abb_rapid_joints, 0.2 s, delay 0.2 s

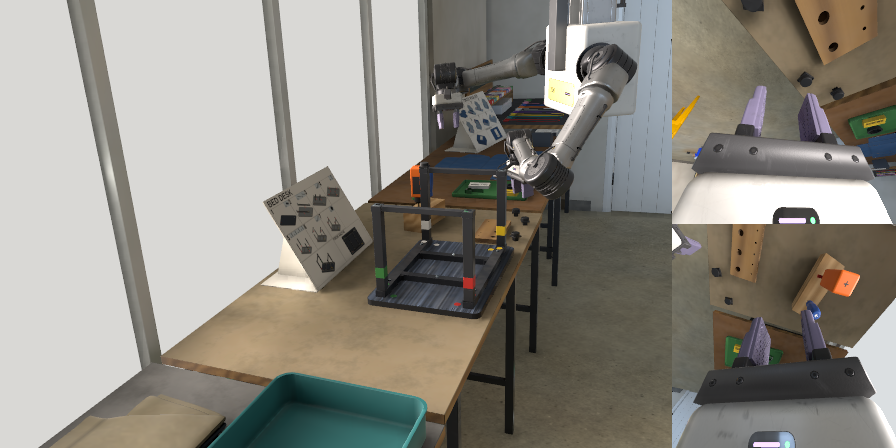R joints 71 42 -70 122 84 -89 -13, 430 -117 362, 0 24 -97, 100 0 0, 40. L joints 41 28 -90 131 48 -94 -65, 222 42 149, -11 -9 -99, 27 -96 5, 42. Torso joints 469. Base. Camera 907 2006 754, -3 -95 -32, -100 6 -8
T_ROB_R: MoveAbsJ [71.2,41.6,-70.4,121.9,84.5,-89.4,-12.6], vmax, fine, tool0;
T_ROB_R: g_MoveTo 40.3;
T_ROB_L: MoveAbsJ [41.5,27.8,-90.0,130.8,47.9,-93.8,-65.2], vmax, fine, tool0;
T_ROB_L: g_MoveTo 42.0;
Set_torso [469.1];
Set_base [0.0,0.0,0.0];

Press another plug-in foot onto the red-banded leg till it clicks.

T_ROB_R: MoveAbsJ [71.1,41.6,-70.4,121.9,84.4,-89.4,-12.6], vmax, fine, tool0;
T_ROB_L: MoveAbsJ [33.6,19.5,-91.2,118.6,43.2,-89.4,-57.6], vmax, fine, tool0;
